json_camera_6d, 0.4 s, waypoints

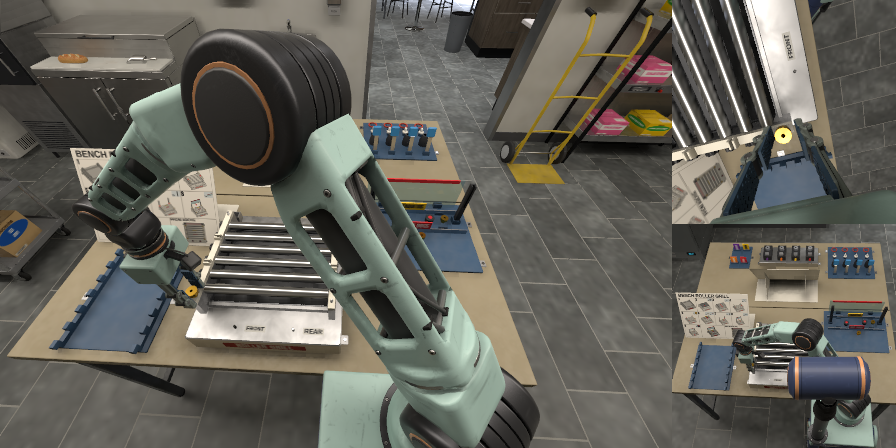R -328 154 609, 0 65 76, -4 76 -65, 38. Base. Head 3 50. Camera 715, 0 -65 -76
{"arm": {"position": [-0.328, 0.154, 0.609], "rotation": [0.999, 0.029, -0.026, -0.039, 0.762, -0.646], "gripper": 0.038}, "base": [0.000, 0.000, 0.000], "head": [0.052, 0.869]}

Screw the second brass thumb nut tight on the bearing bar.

{"arm": {"position": [-0.328, 0.153, 0.609], "rotation": [0.595, -0.611, 0.522, 0.803, 0.456, -0.383], "gripper": 0.038}, "base": [0.000, 0.000, 0.000], "head": [0.053, 0.869]}
